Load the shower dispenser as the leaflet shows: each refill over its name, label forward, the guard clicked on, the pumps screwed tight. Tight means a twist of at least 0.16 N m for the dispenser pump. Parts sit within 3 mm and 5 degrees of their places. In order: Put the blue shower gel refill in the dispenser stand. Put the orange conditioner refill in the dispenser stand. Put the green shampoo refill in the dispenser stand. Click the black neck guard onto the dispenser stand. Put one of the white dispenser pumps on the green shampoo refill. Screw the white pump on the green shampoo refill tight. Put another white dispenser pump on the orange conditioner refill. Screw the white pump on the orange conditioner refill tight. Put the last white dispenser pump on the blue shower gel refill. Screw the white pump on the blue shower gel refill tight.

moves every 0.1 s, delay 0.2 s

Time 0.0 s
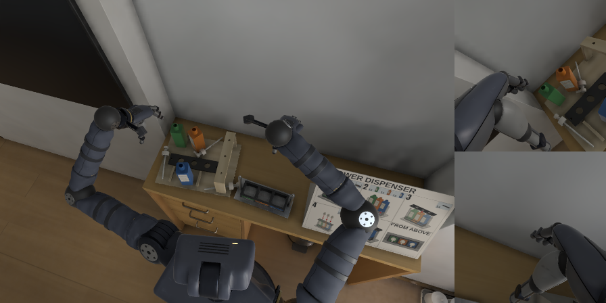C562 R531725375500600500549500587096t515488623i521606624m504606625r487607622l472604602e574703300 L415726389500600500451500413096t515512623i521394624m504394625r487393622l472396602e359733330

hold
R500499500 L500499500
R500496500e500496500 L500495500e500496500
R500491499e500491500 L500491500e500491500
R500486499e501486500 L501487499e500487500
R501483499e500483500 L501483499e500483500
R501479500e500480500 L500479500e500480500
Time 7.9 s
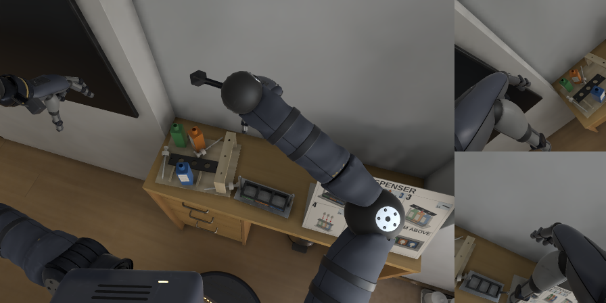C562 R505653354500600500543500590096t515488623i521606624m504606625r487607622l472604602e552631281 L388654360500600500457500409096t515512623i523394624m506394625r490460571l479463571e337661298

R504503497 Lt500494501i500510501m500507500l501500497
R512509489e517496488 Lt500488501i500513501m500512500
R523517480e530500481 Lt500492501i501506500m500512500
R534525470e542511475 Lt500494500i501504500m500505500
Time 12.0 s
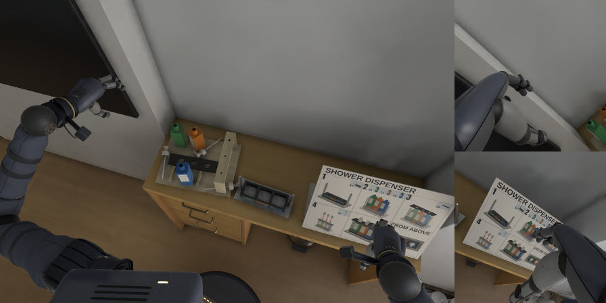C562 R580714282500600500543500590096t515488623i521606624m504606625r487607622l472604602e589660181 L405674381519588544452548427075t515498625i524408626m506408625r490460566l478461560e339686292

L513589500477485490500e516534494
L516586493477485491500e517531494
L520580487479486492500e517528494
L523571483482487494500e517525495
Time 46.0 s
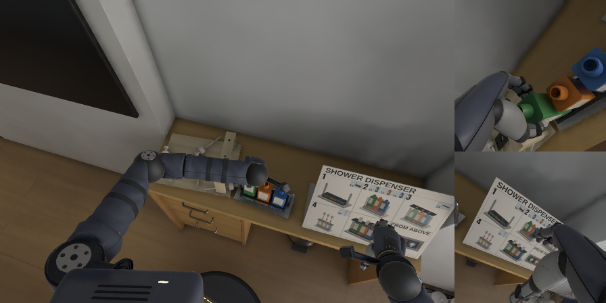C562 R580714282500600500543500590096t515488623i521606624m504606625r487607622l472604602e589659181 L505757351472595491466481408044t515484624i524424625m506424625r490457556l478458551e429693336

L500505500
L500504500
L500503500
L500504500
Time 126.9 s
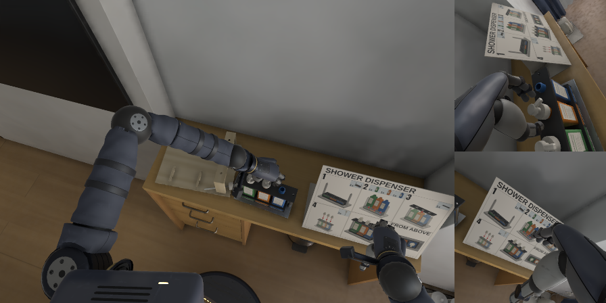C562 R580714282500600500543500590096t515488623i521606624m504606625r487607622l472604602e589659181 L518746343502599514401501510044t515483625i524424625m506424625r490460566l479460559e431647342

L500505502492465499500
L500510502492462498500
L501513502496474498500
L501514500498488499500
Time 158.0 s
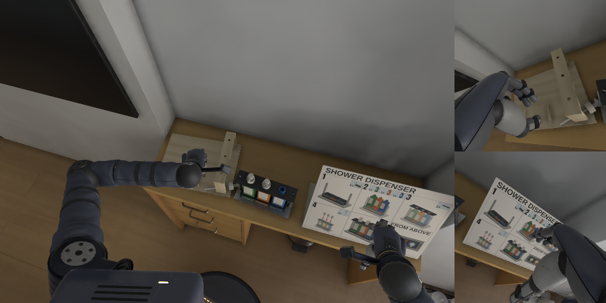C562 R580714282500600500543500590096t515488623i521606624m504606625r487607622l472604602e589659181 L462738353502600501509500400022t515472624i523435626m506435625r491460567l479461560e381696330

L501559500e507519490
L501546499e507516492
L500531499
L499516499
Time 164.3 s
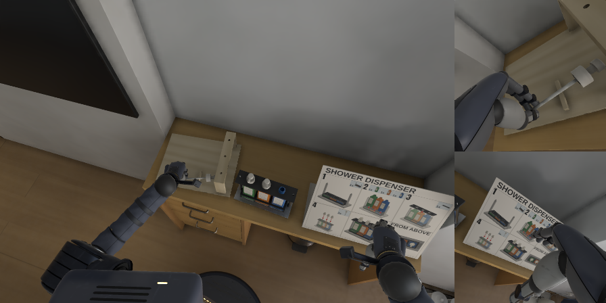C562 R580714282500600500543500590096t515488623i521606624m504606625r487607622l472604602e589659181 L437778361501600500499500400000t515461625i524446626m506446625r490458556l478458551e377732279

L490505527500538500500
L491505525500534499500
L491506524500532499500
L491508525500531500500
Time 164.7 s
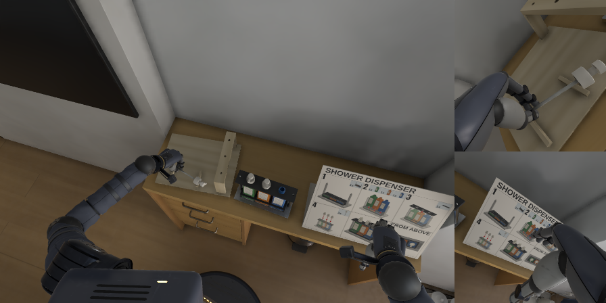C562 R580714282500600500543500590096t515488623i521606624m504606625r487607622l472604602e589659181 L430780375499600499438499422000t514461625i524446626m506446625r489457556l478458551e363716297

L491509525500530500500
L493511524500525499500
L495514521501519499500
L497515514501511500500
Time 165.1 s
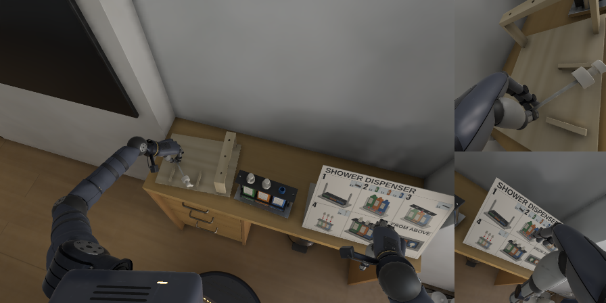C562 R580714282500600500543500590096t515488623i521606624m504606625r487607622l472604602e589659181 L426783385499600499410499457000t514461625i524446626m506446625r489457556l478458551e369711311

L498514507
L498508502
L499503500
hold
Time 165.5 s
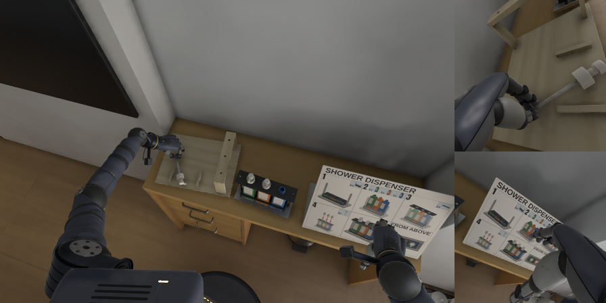C562 R580714282500600500543500590096t515488623i521606624m504606625r487607622l472604602e589659181 L424789392500600500403500474000t514461625i524446626m506446625r489457556l478458551e382712318

hold
Lt502486495i498508497m500506497
L499499500t501495498i499503499m500502499
Lt500501500i500499500m500499500
Lt500502500i500498500m500498500
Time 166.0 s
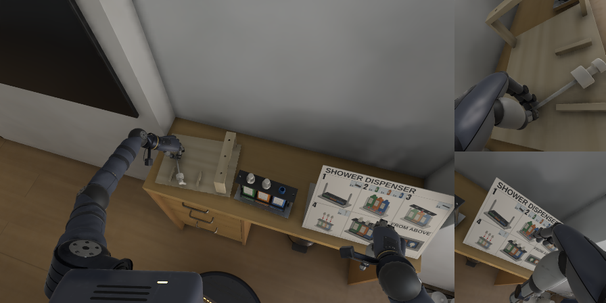C562 R580714282500600500543500590096t515488623i521606624m504606625r487607622l472604602e589659181 L424790392500600500403500474000t514461625i524446626m506445625r489457556l478458551e382712318

L500500499t500502500i500497500m500497500
Lt500503500i500496500m500496500
Lt500509500i500489500m500490500r500500503l500500502
Lt501508500i500491500m500493500r500500504l501502505
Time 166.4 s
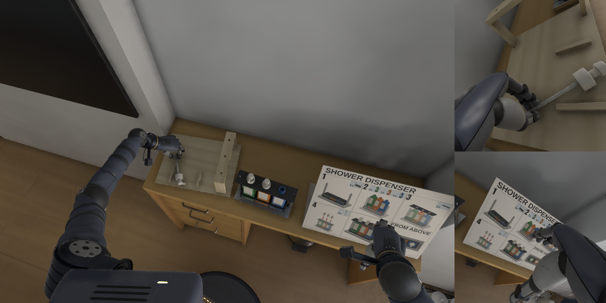C562 R580714282500600500543500590096t515488623i521606624m504606625r487607622l472604602e589659181 L424789392500600500403500474005t514464625i523444626m506443625r489457556l478458551e382712318

Lt501505499i500494499r500501503l501503504
Li500499499r500502506l501502504
Ll500500503
Lr500500502l500500503
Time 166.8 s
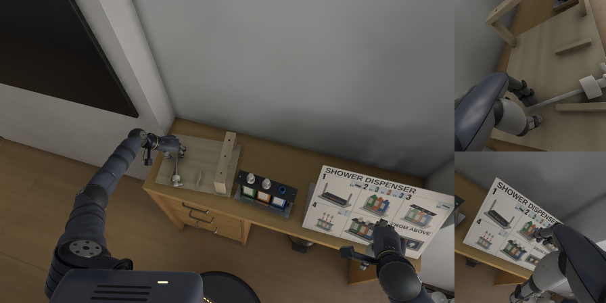C562 R580714282500600500543500590096t515488623i521606624m504606625r487607622l472604602e589659181 L424789392500600500404500474022t515472625i523435626m506435625r490457560l479460555e382712318

Lr500500502
L501500500500503500500t500496500i500504500m500505500r500501502l501501502
L503501500500508499500
L504501501499511499500i500504500m500505500
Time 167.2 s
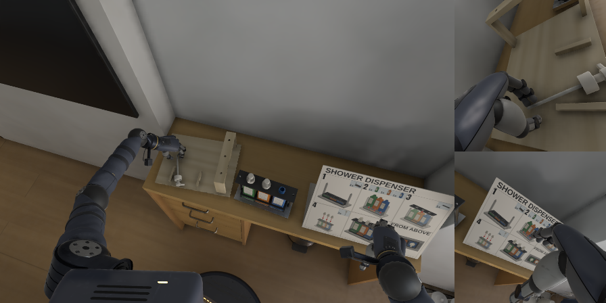C562 R580714282500600500543500590096t515488623i521606624m504606625r487607622l472604602e589659181 L424789392500600500404500474022t515472624i523435625m506435625r490459564l478461558e382712318

L503501501499511500500t500497500i500504500m500505500
L503500501499508500500t500497500i500504500m500505500
L502500500500504500500t500497500i500504500m500505500
Lt500497500i500504500m500505499
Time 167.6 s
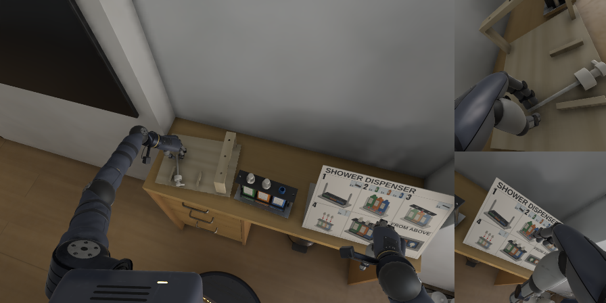C562 R580714282500600500543500590096t515488623i521606624m504606625r487607622l472604602e589659181 L425790392501600499401501487012t515468624i523440625m506441626r490460566l479461560e388711322

Lt500497500i500504500m500505499
Lt499496500i500505500m500504500
Lt500501500i500505500m500499500
Lt500496498i500501499m500502498l500499499
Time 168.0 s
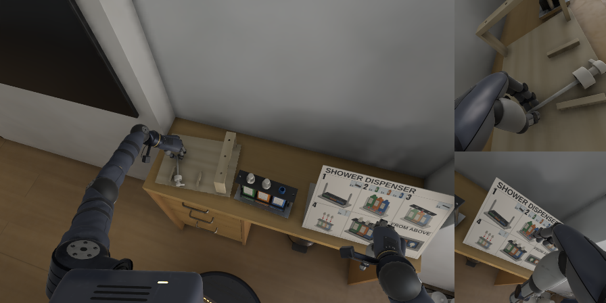C562 R580714282500600500543500590096t515488623i521606624m504606625r487607622l472604602e589659181 L426790392501600499400501491004t515465624i524445625m506447625r490460566l479461560e389711323

Lt501489496i499503498m500505497r500500497l500499498
Lt502484494i498504497m500507496l501500497
L499499500t501486496i498505498m499506497r500500497l501500497
Lt501489496i499505498m499506497r500500497
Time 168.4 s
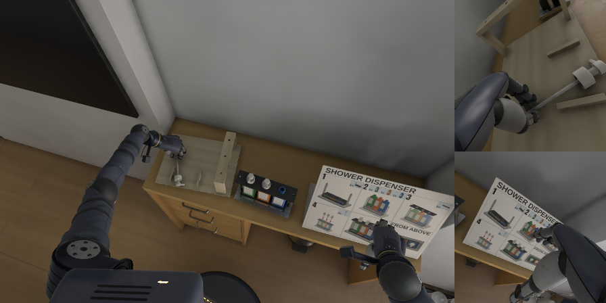C562 R580714282500600500543500590096t515488623i521606624m504606625r487607622l472604602e589659181 L426790392501600499400500491000t515463623i524447625m506448625r490460565l479461559e389711323

L499500499r500500497l501500498
L500500499t499507502i501497501m500499502r500500504l500500504
Lt500502501i500499500m500498501l500500504
Lt500495499i499502499m500501499r500499501l500500501
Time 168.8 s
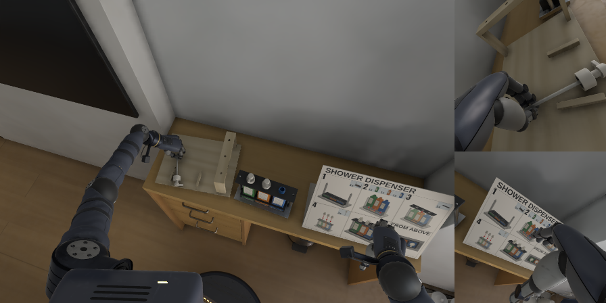C562 R580714282500600500543500590096t515488623i521606624m504606625r487607622l472604602e589659181 L426790392501600499400500491000t516457622i523448624m506451623r490460561l479461556e389711323

Lt501487496i499506498m500505497r500500497l501500497
Lr500500497
Lr500500497l501500497
Li499506498m499505498r500500497
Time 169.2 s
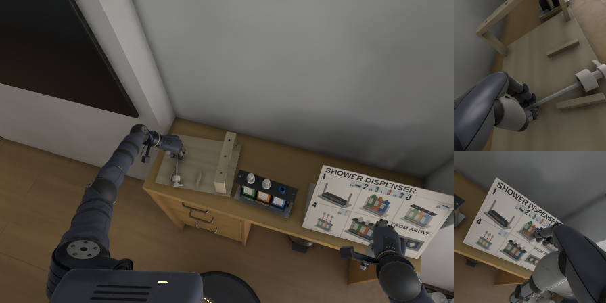C562 R580714282500600500543500590096t515488623i521606624m504606625r487607622l472604602e589659181 L426790392501600499400500491000t516457623i523448624m506450624r490460563l479461557e389711323

Ll500500498
Lt501490496i498506498r500499497l500500498
Ll500499498
Lr500499498
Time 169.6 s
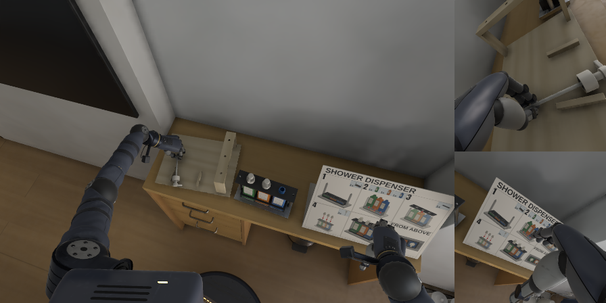C562 R580714282500600500543500590096t515488623i521606624m504606625r487607622l472604602e589659181 L426790392501600499400500491000t516457623i524449625m506451624r490460560l479461554e389711323

Lr500499498l500499499
Ll500499499
Lr499499499
Lr499499499l500499499
hold
Lr500499499
hold
L500500500500499501500
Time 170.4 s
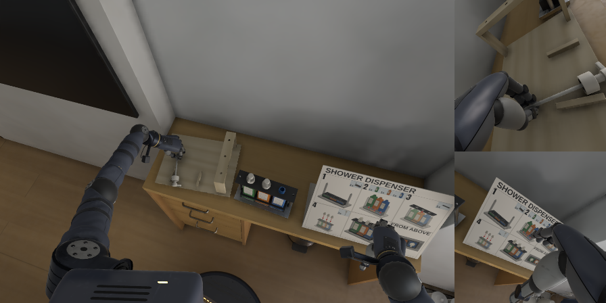C562 R580714282500600500543500590096t515488623i521606624m504606625r487607622l472604602e589659181 L426790392501600499400501491000t516457623i523449625m505451624r490458556l478459551e389711323

L500500500500495501500r500499500
L499500500500491500500
L499500500500486500500
L499500500500483500500
L500500499500482500500t500495498i499503499m500503499
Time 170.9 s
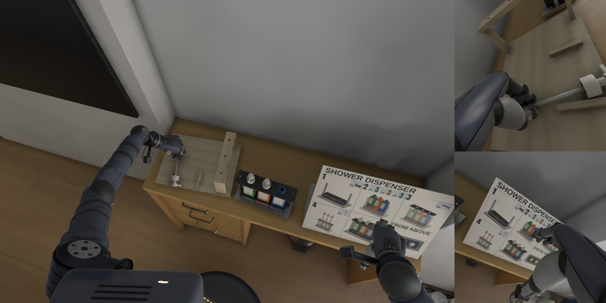C562 R580714282500600500543500590096t515488623i521606624m504606625r487607622l472604602e589659181 L426790392500600499401500484000t516457623i523449625m505451624r490457556l478458551e386712321

L500500499500482500500t500496499i500502499m500502499
L500500500501482500500t500498500m501501500
L500500500501484499500i500502499r500500501l500500501
L500500500500488499500
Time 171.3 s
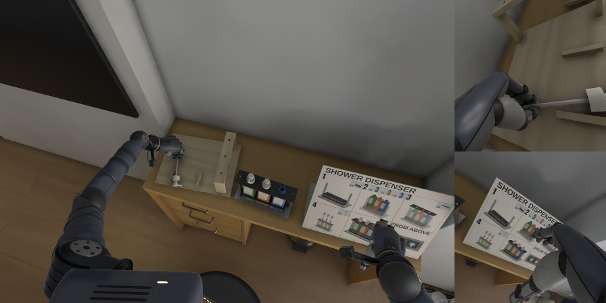C562 R580714282500600500543500590096t515488623i521606624m504606625r487607622l472604602e589659181 L426790392500600499409499459000t516457623i523449625m506451624r490457556l478458551e379714315

L501500500500492500500t500496499m500503499
L501500500500496500500t500495498i499503499
hold
Lt500496499
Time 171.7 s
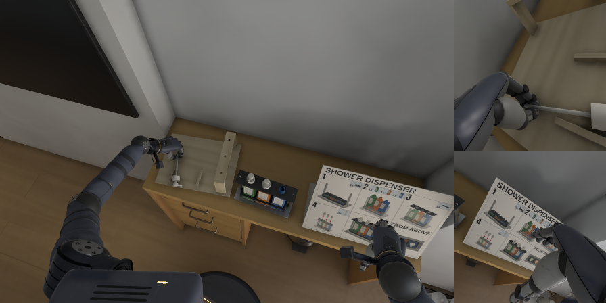C562 R580714282500600500543500590096t515488623i521606624m504606625r487607622l472604602e589659181 L426790392501600499418500443000t516458624i524448625m507450625r490457557l478458552e376714312

Ll501500500
Li500502500m499502499r500501500
Lt499504500i501495501m500494500r500501502l501501502
L500499499t499516501i501485501m500483501r500501503l500501503
Lt499523501i502479501m501479501r500502507l501502506
Li499482500m500481500r500500504l500501503
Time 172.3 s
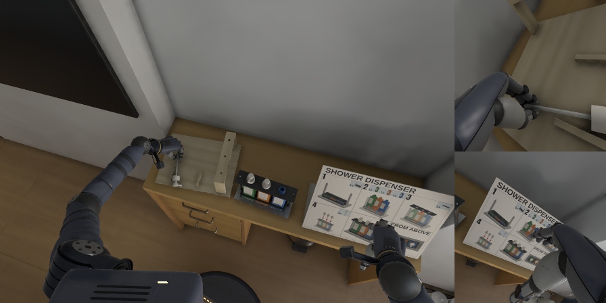C562 R580714282500600500543500590096t515488623i521606624m504606625r487607622l472604602e589659181 L426790392501600499419500442000t516458624i524448625m506450625r490458557l479459552e376714312

Lr500499503
Lr500500502l500500502
Ll500500502
hold
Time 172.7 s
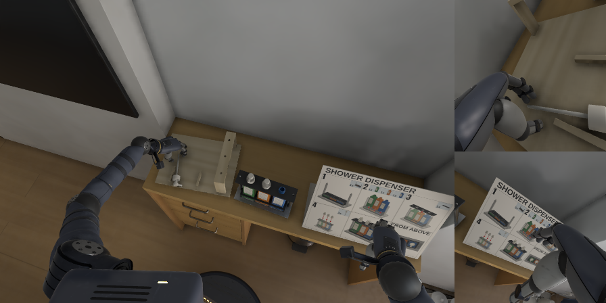C562 R580714282500600500543500590096t515488623i521606624m504606625r487607622l472604602e589659181 L426790392501600499419500442037t515480625i524427626m507428625r490459563l479460557e375714312

Lr500501501l500500501
hold
Le498497502
Le495492505
Le493487508
Le493485509
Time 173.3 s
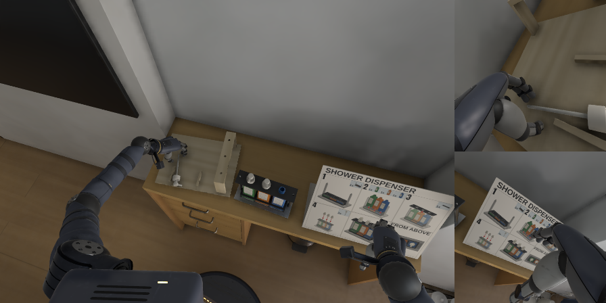C562 R580714282500600500543500590096t515488623i521606624m504606625r487607622l472604602e589659181 L426790392501600499419500442041t515481625i523425626m507425625r490460566l478461559e375714312

Le494485510
Le495486509
L500500500e496486509
Le496486509
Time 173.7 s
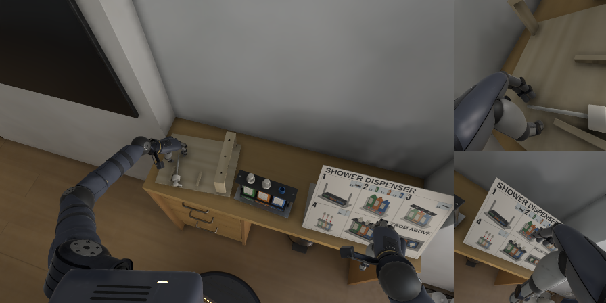C562 R580714282500600500543500590096t515488623i521606624m504606625r487607622l472604602e589659181 L426790392500600499419500442041t515481625i523425626m507425625r490460566l478461559e372708316

Le497487509
Le498489507
L500500500
hold
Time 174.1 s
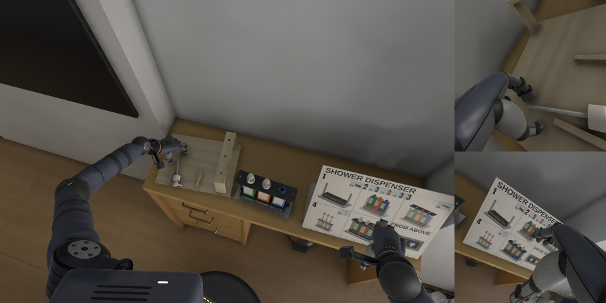C562 R580714282500600500543500590096t515488623i521606624m504606625r487607622l472604602e589659181 L426790392501600499419500442041t515481625i523425626m507425625r490460566l478461559e371702320

hold
hold
L500486496
L500473492500498499500
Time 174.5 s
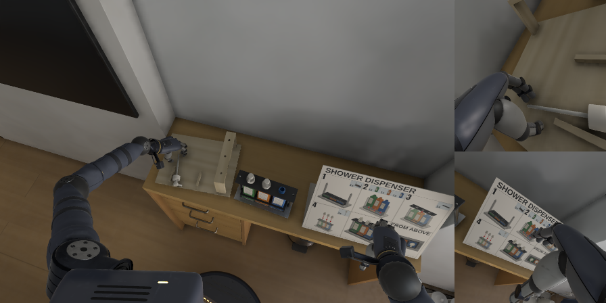C562 R580714282500600500543500590096t515488623i521606624m504606625r487607622l472604602e589659181 L426790392501600499419500442041t515481625i523425626m507425625r490460566l478461559e371701321

L500474489499490497500
L500484486498482494500
L501489486498478492500e481491487
L501492487499477491500e483504480
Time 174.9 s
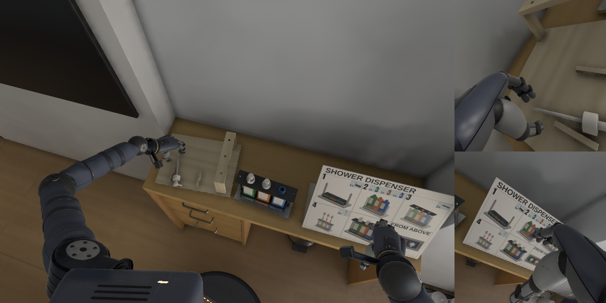C562 R580714282500600500543500590096t515488623i521606624m504606625r487607622l472604602e589659181 L426781388503600499425502434041t515481625i523425626m507425625r490460566l478461559e364695320

L501495489499476490500e487516474
L500497490500475491500e490522471
L501497489501473490500e494529465
L502497488503470489500e499538458
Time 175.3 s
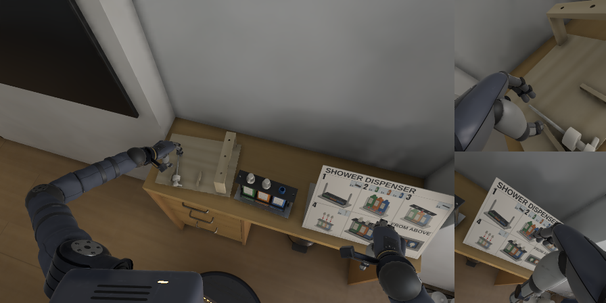C562 R580714282500600500543500590096t515488623i521606624m504606625r487607622l472604602e589659181 L426778383517599500452508413041t515481625i523425626m507425625r490460566l478461559e357695312

L501498486505466489500
L501498485507463489500
L500499485508461489500
L501500484510461490500e554555439
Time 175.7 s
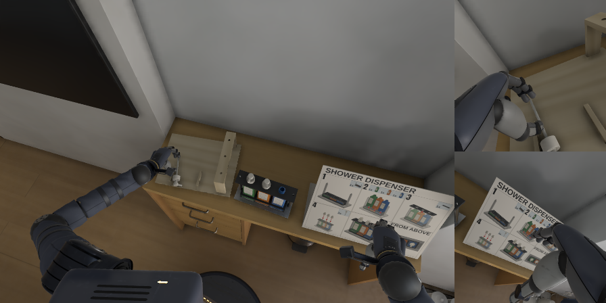C562 R580714282500600500543500590096t515488623i521606624m504606625r487607622l472604602e589659181 L427777378529594515497517401041t515481625i523425626m507425625r490460566l478461559e356711295

L502500483511460492500e566547444
L504500483512460494500e576538452
L506502483513461496500e572526469
L508503483514461497500e554515493
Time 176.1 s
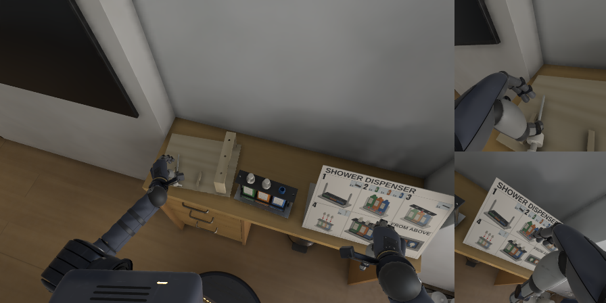C562 R580714282500600500543500590096t515488623i521606624m504606625r487607622l472604602e589659181 L426775372525586545554526420041t515481625i523425626m507425625r490460566l478461559e375733269

L510501483514461499500e539509516
L510501483514462501500e535505529
L509502483512467502500e536503525
L508505485508478502500
